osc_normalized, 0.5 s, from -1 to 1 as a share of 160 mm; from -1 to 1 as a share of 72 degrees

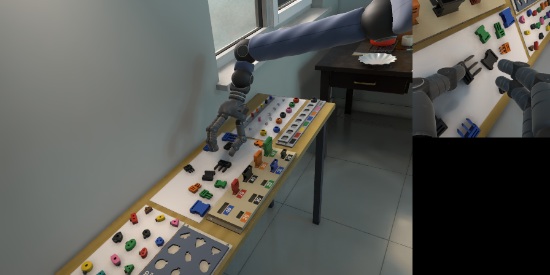R 828 -349 76, 1 69 -73, 55 60 58, 50, tips 0 -37 177, 15 35 178, -15 35 178. Base. Camera 304 387 691, 53 -66 -53, -83 -54 -16

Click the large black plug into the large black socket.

[0.003, 0.004, -0.227, 0.187, 0.428, -0.358, 0.35, 0.000, 0.000, 0.000, 0.000, 0.000, 0.000, 0.000, 0.000, 0.000, 0.000, 0.000, 0.000]
